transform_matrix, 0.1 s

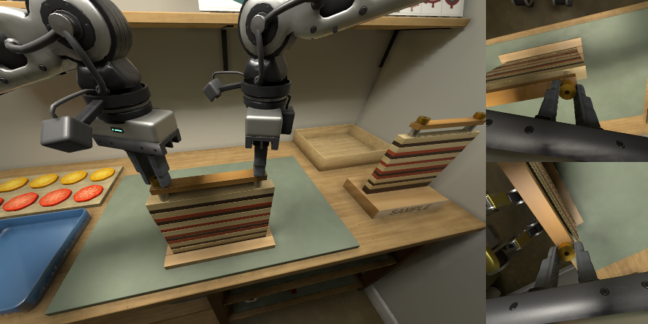R 373 -32 303, 0 0 -100, 99 -12 0, 23. L 339 155 302, 1 0 -100, 24 97 0, 21. Base. Head 0 38. Camera 127 0 503, 79 0 -61, 0 -100 0
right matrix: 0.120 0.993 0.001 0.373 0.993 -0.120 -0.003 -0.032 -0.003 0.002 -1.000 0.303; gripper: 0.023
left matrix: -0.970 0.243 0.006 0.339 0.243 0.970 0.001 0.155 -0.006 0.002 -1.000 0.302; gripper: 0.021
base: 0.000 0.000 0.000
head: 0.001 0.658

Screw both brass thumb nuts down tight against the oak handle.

right matrix: 0.017 1.000 0.002 0.373 1.000 -0.017 -0.003 -0.031 -0.003 0.002 -1.000 0.303; gripper: 0.000
left matrix: -0.989 0.147 0.001 0.338 0.147 0.989 -0.002 0.154 -0.001 -0.002 -1.000 0.302; gripper: 0.000
